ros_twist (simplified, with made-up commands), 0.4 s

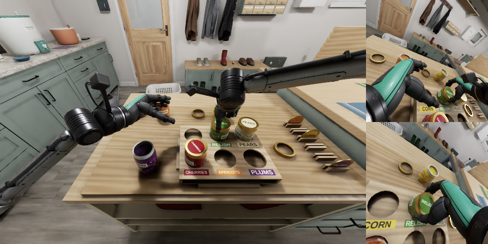R 528 -141 117, -1 -5 -100, 93 -37 1, 63, tips 14 7 124, 24 84 126, 6 87 126, -10 43 56, -22 42 51. L 506 47 199, 19 -91 -36, -98 -20 0, 96, tips 15 13 123, 22 -106 124, 5 -106 125, -12 -107 122, -28 -102 104. Base. Head 0 30. Camera 180 0 433, 75 0 -67, 0 -100 0

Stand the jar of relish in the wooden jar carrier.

right_twist: {linear: {x: 0.000, y: 0.000, z: 0.008}, angular: {x: 0.00, y: 0.00, z: -0.03}}
right_gripper: {position: 0.067}
right_thumb: {thumb_x: -0.004, thumb_y: -0.077, thumb_z: 0.010}
right_index: {index_x: 0.003, index_y: 0.036, index_z: 0.003}
right_middle: {middle_x: -0.002, middle_y: 0.044, middle_z: 0.008}
right_ring: {ring_x: 0.000, ring_y: 0.000, ring_z: 0.000}
right_little: {little_x: 0.000, little_y: 0.000, little_z: 0.000}
left_twist: {linear: {x: 0.000, y: 0.000, z: 0.000}, angular: {x: 0.00, y: 0.00, z: 0.00}}
left_gripper: {position: 0.096}
left_thumb: {thumb_x: 0.000, thumb_y: 0.000, thumb_z: 0.000}
left_index: {index_x: 0.000, index_y: 0.000, index_z: 0.000}
left_middle: {middle_x: 0.000, middle_y: 0.000, middle_z: 0.000}
left_ring: {ring_x: 0.000, ring_y: 0.000, ring_z: 0.000}
left_little: {little_x: 0.000, little_y: 0.000, little_z: 0.000}
cmd_vel: {linear: {x: 0.000, y: 0.000}, angular: {z: 0.000}}
head: {pan: 0.00, tilt: 0.00}
